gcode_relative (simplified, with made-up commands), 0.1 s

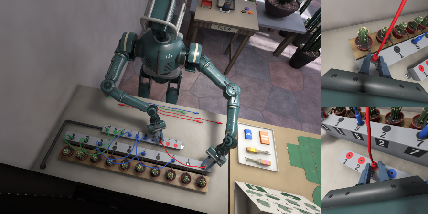R 540 101 863, 60 38 -70, 54 -84 2, 22. L 658 392 901, 58 -44 -69, -60 -80 1, 22. Base. Camera 897 107 1919, -49 -4 -87, -18 98 6

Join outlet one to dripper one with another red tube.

T1 G91 G1 X-5.7 Y-4.6 Z8.4 A-0.5 B0.2 C0.3 S21.7
T2 G91 G1 X-5.7 Y3.5 Z8.9 A0.5 B0.1 C-0.3 S22.4
